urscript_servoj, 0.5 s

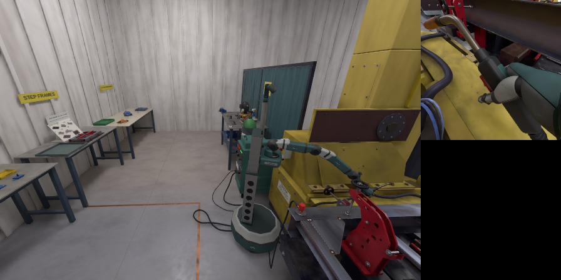R joints 5 81 44 13 53, 860 -34 841, 30 46 -84, 69 -71 -14, 8, tips 20 30 128, 29 68 124, 6 38 97. Torso joints 700. Base. Camera -59 -1537 1804, -29 88 -37, 95 31 0
servoj([0.0882, 1.4177, 0.7707, 0.2349, 0.9322])
rq_move(235)
set_thumb([0.020, 0.030, 0.128])
set_index([0.029, 0.068, 0.124])
set_middle([0.006, 0.038, 0.097])
set_torso([0.700])
set_base([0.000, 0.000, 0.0000])

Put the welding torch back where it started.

servoj([0.0834, 1.3925, 0.8047, 0.2161, 0.9459])
rq_move(255)
set_thumb([0.016, 0.041, 0.125])
set_middle([0.006, 0.031, 0.089])
set_torso([0.674])
set_base([0.000, 0.000, -0.0002])
